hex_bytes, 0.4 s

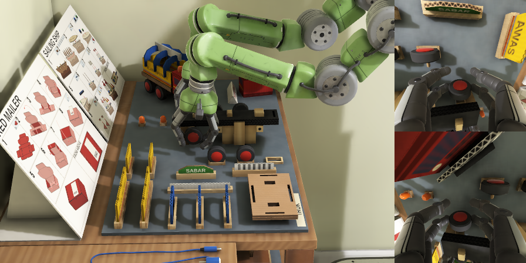R -31 778 1638, -16 98 -11, 99 16 0, 35, tips 18 -26 146, 18 25 146, -18 28 147, -18 -29 147. L -32 780 1478, -15 98 10, -99 -15 1, 35, tips 18 26 147, 18 -26 147, -18 -28 147, -18 28 147. Base. Camera 833, -1 46 89, 100 3 0

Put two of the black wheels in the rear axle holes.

7C780080F81A7F87FEB8C8008008008008008008007EF7FD80080C7FA7C58018117FA7E67FCB7D80080080080080080080081C7FE8007E67F9800800800
